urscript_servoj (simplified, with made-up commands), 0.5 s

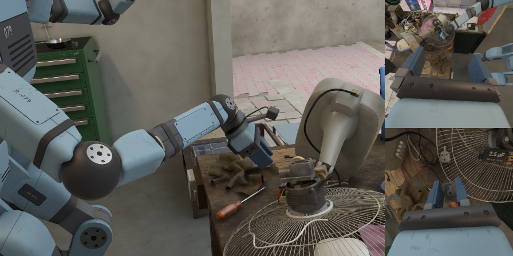R joints 49 27 -65 83 -160 71 72, 725 -191 180, 60 -13 -79, -28 -96 -5, 28. L joints 68 51 -41 106 117 -70 137, 574 218 640, 12 -88 -46, -98 -3 -19, 94. Torso joints 391. Camera 472 -1092 661, 8 92 -38, 99 -11 -8
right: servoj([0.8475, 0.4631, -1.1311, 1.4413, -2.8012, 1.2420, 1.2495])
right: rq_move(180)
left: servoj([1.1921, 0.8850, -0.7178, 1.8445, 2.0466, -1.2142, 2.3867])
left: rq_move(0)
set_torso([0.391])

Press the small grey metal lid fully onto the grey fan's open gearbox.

right: servoj([1.1470, 0.6281, -1.4805, 1.5956, -2.7799, 1.4798, 1.6028])
right: rq_move(254)
left: servoj([1.1941, 0.8846, -0.7177, 1.8441, 2.0467, -1.2153, 2.3882])
set_torso([0.390])
